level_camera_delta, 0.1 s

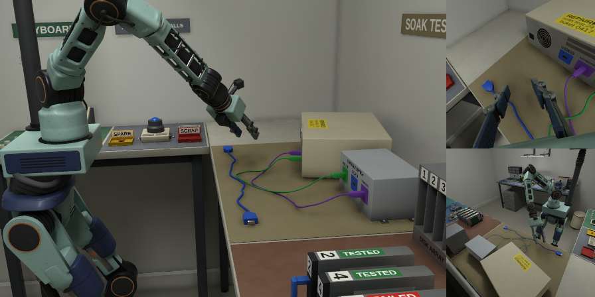R 62 374 1434, 40 67 62, 84 -1 -54, 52. Camera 481, -1 28 96, 100 3 0

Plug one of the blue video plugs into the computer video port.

R478506525500471501500
